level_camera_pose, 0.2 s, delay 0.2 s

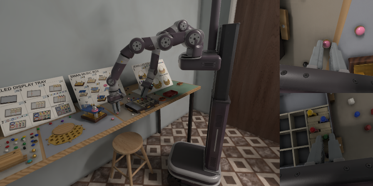R -9 451 1088, -44 83 -35, -63 0 78, 15. L -199 468 895, 1 100 0, -78 1 -63, 18. Base. Camera 497, -3 36 93, 100 7 0
R498613522456583465437500578015 L450617474501600500422501437018 B500500500

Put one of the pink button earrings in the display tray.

L450619473501600500422500437018
